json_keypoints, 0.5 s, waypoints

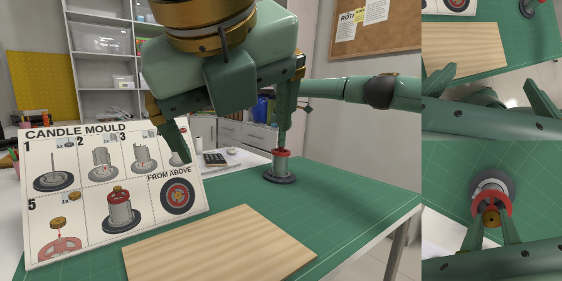R 671 -394 903, 0 -1 -100, -66 75 0, 26. L 385 130 1053, 35 -52 -77, -51 -80 31, 110. Camera 213 289 1105, 78 -58 -24, -59 -80 0
{"right": {"points": [671.7, -392.9, 1023.1, 686.7, -411.0, 903.2, 656.2, -376.1, 903.0]}, "left": {"points": [342.1, 192.5, 1146.2, 351.2, 77.5, 1073.3, 418.0, 181.6, 1033.3]}}

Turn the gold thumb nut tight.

{"right": {"points": [673.0, -392.1, 1023.3, 679.3, -400.6, 903.3, 666.2, -385.1, 903.2]}, "left": {"points": [343.3, 192.6, 1145.6, 352.4, 77.5, 1072.7, 419.1, 181.6, 1032.6]}}
